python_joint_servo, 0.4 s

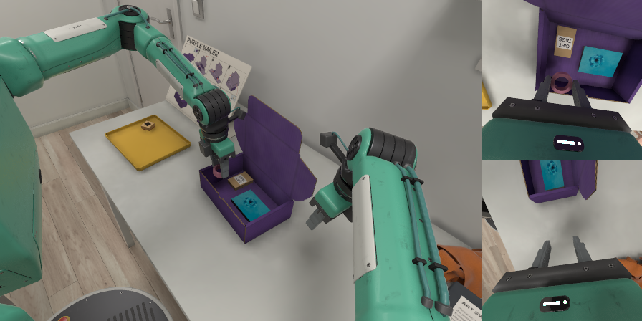R joints 88 48 -86 95 101 -82 -50, 620 -226 200, -3 27 -96, 99 10 0, 46. L joints 93 31 -107 109 83 -74 85, 538 94 106, 8 1 -100, 9 -100 0, 43. Torso joints 639. Base. Camera 294 -460 660, 37 66 -65, 88 -47 2
right.servo_j([1.535, 0.842, -1.509, 1.652, 1.757, -1.430, -0.877])
right.gripper.move(0.046)
left.servo_j([1.626, 0.538, -1.861, 1.902, 1.442, -1.298, 1.479])
left.gripper.move(0.043)
torso.move(0.639)
base.move(0.000, 0.000, 0.000)

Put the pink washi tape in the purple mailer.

left.servo_j([1.560, 0.540, -1.890, 1.883, 1.370, -1.257, 1.489])
left.gripper.move(0.041)
